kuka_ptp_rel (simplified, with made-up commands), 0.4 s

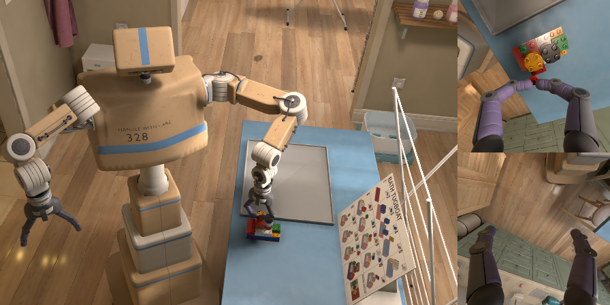R joints 133 -12 116 86 78 42 110, 406 -394 368, 0 0 -100, 0 100 0, 126, tips 0 -74 146, 0 74 147. L joints 99 39 -116 104 -68 1 15, 378 294 123, 0 0 -100, 75 66 0, 4, tips 0 11 129, 0 -10 130. Torso joints 607. Base. Camera 1354 -312 1431, -68 33 -66, 40 92 5

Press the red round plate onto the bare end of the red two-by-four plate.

R: PTP_REL {A1 -0.01, A2 0.02, A3 0.03, A4 -0.05, A5 0.00, A6 0.01, A7 0.04}
L: PTP_REL {A1 -1.36, A2 0.08, A3 -0.36, A4 -1.54, A5 1.17, A6 -0.20, A7 -1.58}
L: GRIP(0.0)
